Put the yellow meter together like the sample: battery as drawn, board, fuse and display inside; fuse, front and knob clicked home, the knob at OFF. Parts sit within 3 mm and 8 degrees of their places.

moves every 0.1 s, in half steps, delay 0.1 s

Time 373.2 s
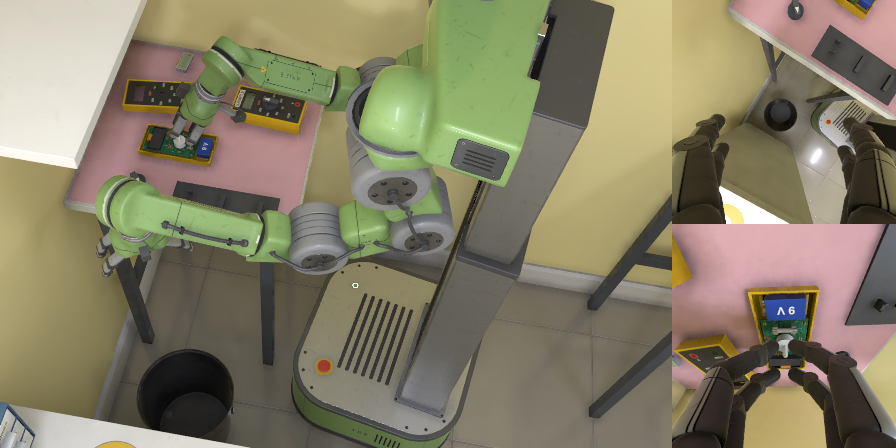C558 R440825505459591507481499402009t518487647i518513647m482512647r482488647e540787504 L434808420493597525593497536126t518574647i518426647m482426647r482574647e509775410

R494484563490546491500t500487500i500513500m500514500r500487500
R493496573489552488500
R492498575491554489500
R495500574493554489500m500503500
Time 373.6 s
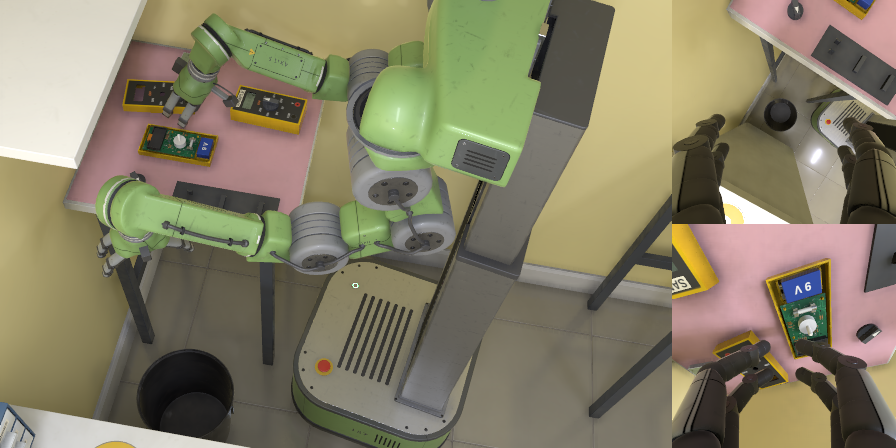C558 R439822517468594512451495413033t518475647i518524647m482524647r482476647e532784507 L434807420493597525593497536126t518574647i518426647m482426647r482574647e509775410

R495500574494556492500
R495496574496556493500r500499500
R495498574498556493500
R493498573500556494500
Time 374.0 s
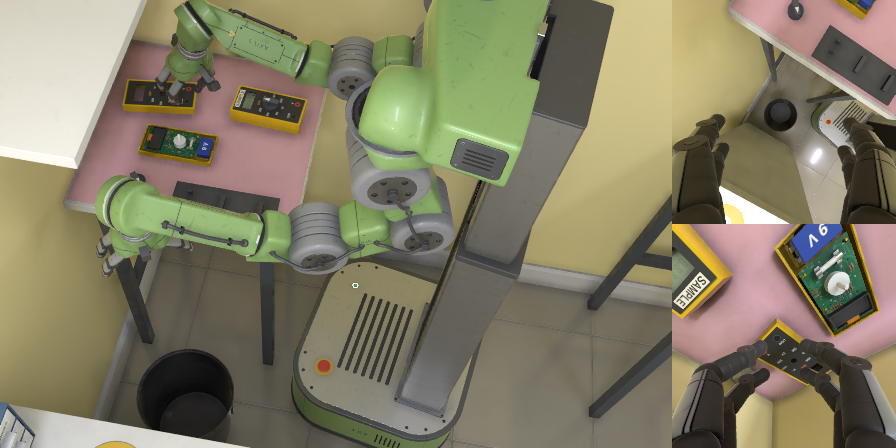C558 R437822533481596518421496439035t518474647i518526647m482526647r482474647e523780511 L434807420493597525593497536126t518574647i518426647m482426647r482574647e509775410

R493500573502556494500
R493498571503556497500
R495498572505556497500
R495498572507554498500
